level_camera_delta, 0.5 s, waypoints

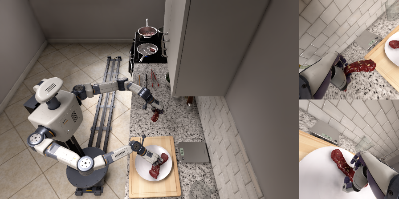R 55 1279 535, 24 97 -10, 90 -26 -35, 29, tips 16 16 107, 16 78 108, 6 43 74, -10 40 66, -21 39 60. L 71 1102 835, 0 100 0, -99 0 13, 0, tips 18 -39 104, 19 -58 106, 6 -45 63, -10 -43 56, -22 -42 51. Base. Camera 1333, 1 75 67, 100 -1 0

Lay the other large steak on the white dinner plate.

R497475501500500500501t500500500i500500500m500500500r500500499l501500500 L500499500500500500501t501486492i503512493m500501500r500500500l500500500 B500500500
